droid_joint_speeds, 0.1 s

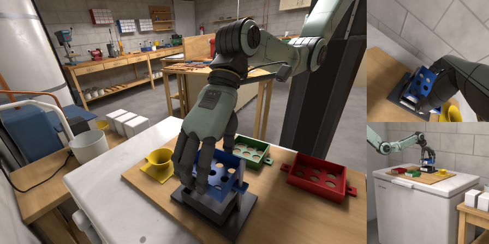R joints 21 39 70 9 -72 -13, 787 -222 119, 1 1 -100, 99 -15 1, 100, tips 20 -2 149, 27 116 151, 5 116 150, -16 116 146. Torso joints 697. Camera 1037 -111 373, -72 -51 -46, -53 84 -10

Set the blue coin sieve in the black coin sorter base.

[-0.01, -0.08, -0.18, 0.01, 0.26, -0.03, 0.27, 0.000, 0.000, 0.000, 0.000, 0.000, 0.000, 0.000, 0.000, 0.000, 0.000, 0.000, 0.000, 0.000]
